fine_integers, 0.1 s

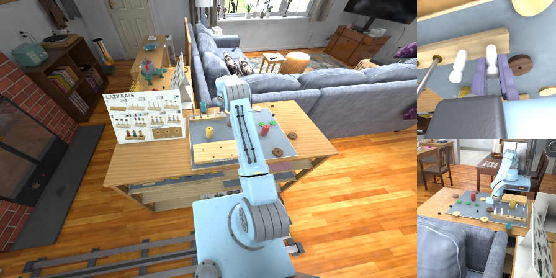R 737 -46 83, 0 0 -100, -3 -100 0, 15. Base. Head -10 52. Camera 14 171 716, 61 -11 -79, -18 -98 0
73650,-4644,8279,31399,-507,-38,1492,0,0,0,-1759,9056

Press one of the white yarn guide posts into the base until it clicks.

73502,-4619,10051,31398,-486,-33,755,2,27,0,-1759,9056
